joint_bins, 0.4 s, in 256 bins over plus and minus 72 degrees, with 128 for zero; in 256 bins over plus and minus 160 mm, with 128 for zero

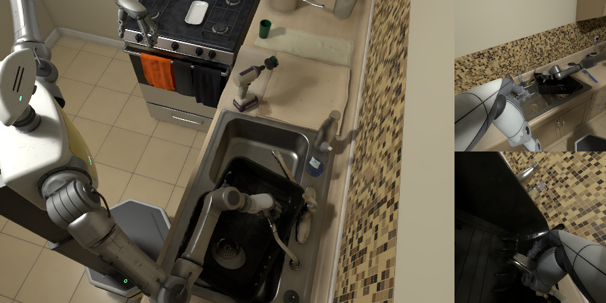R joints 16 50 -36 110 -1 -73 55, 620 -403 236, 16 -32 -93, 97 -14 21, 21, tips 15 31 134, 24 68 136, 6 68 135, -12 67 131. L joints 59 100 -26 130 136 -64 9, 431 252 638, -24 -25 -94, -65 76 -3, 104, tips 9 10 133, 25 -112 135, 6 -113 135, -11 -113 131. Torso joints 893. Camera 293 -690 1449, 23 43 -87, 88 -47 0

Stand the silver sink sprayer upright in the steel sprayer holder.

127 129 130 129 130 129 128 16 128 128 128 128 128 128 128 128 128 128 128 128 128 128 128 128 128 128 128 255 128 128 128 128 128 128 128 128 128 128 128 128 128
